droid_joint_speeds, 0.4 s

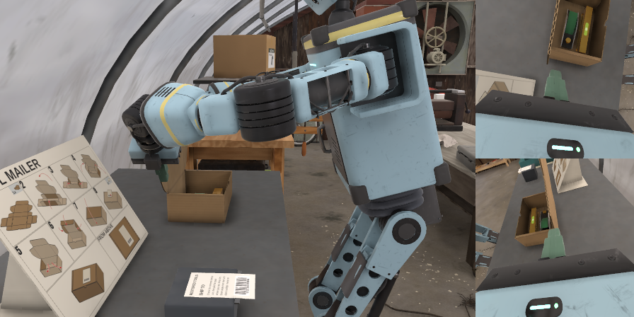R joints 87 51 -83 73 146 -65 -91, 542 -217 183, -1 89 -45, 100 1 0, 0. L joints 92 51 -84 88 112 -66 -61, 519 209 159, -2 -58 -82, -100 0 2, 0. Torso joints 477. Base. Camera 255 1182 446, 8 -97 -24, -100 -8 0

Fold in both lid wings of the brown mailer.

[0.01, 0.01, 0.00, 0.01, 0.00, 0.00, 0.01, 1.00, -0.43, -0.03, 0.45, -0.51, 0.96, -0.06, -0.90, 1.00, -0.002, 0.000, 0.000, 0.000]
